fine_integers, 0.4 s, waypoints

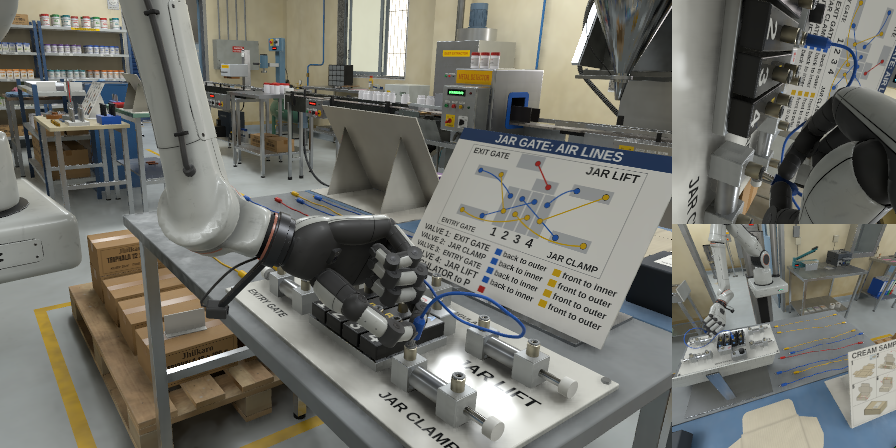R 453 -489 84, 25 -85 -46, 96 29 -2, 0, tips 26 51 155, 26 77 156, 9 64 88, -15 61 79, -31 60 72. Base. Camera -2 -849 390, 63 72 -29, 76 -65 2
45278,-48903,8434,12707,17277,-7942,0,2560,5076,15480,2612,7741,15642,925,6381,8837,-1458,6134,7910,-3147,5961,7198,0,0,0

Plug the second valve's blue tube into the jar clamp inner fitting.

45416,-48671,8637,12704,17251,-7935,0,2936,6891,14532,2957,6192,14704,922,6377,8766,-1483,6131,7876,-3081,5966,7186,-9,-11,0
